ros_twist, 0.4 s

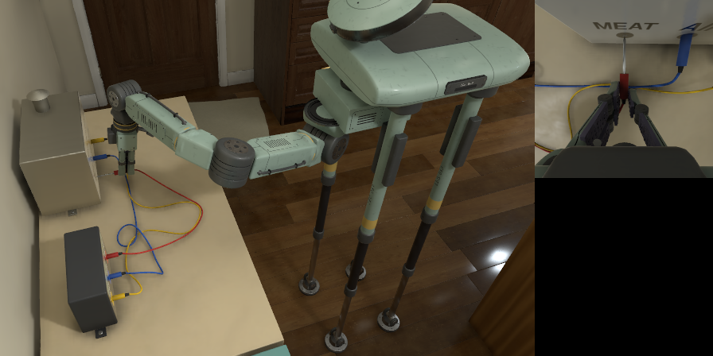R 775 -176 924, 16 0 -99, -2 -100 0, 13. Base. Camera 780 910 1859, -28 -67 -69, -93 36 3

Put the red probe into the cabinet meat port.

twist: {linear: {x: 0.022, y: 0.000, z: 0.000}, angular: {x: 0.00, y: 0.00, z: 0.00}}
gripper: {position: 0.000}
cmd_vel: {linear: {x: 0.000, y: 0.000}, angular: {z: 0.000}}
